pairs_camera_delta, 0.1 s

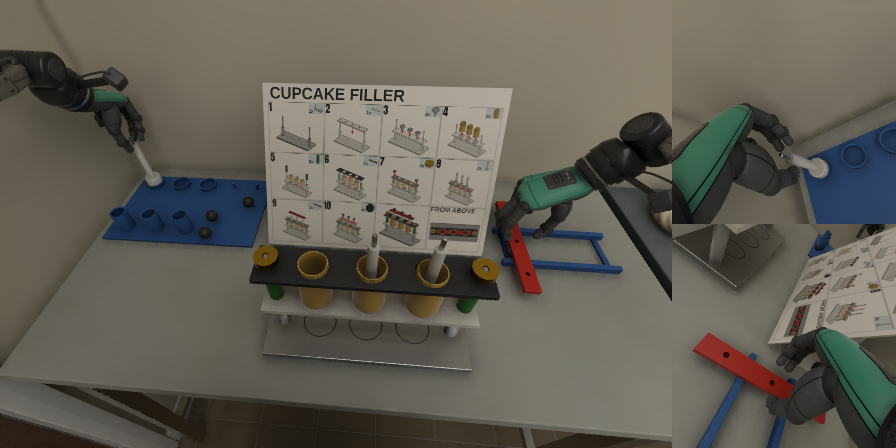R 350 16 607, 2 67 74, -99 -6 8, 39, tips 15 20 124, 23 74 125, 7 73 126, -10 40 66, -21 40 59. L -436 -178 694, 1 66 75, 5 75 -66, 26, tips 15 -26 125, 24 -67 125, 7 -67 125, -10 -40 66, -22 -39 59. Base. Head 11 43. Camera 1321, -2 -66 -75

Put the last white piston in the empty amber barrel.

R: position x=+0 y=+0 z=+0 rotation rx=-0.1 ry=+0.0 rz=+0.0 grip=-1 thumb thumb_x=+0 thumb_y=+0 thumb_z=+0 index index_x=+0 index_y=+0 index_z=+0 middle middle_x=+0 middle_y=+0 middle_z=+0 ring ring_x=+0 ring_y=+0 ring_z=+0 little little_x=+0 little_y=+0 little_z=+0 | L: position x=+0 y=+1 z=+0 rotation rx=-0.1 ry=-0.3 rz=-0.4 grip=-1 thumb thumb_x=+0 thumb_y=+0 thumb_z=-1 index index_x=+0 index_y=-1 index_z=-1 middle middle_x=+0 middle_y=+0 middle_z=+0 ring ring_x=+0 ring_y=+0 ring_z=+0 little little_x=+1 little_y=+0 little_z=-1 | base forward=+0 left=+0 turn_left=+0.0
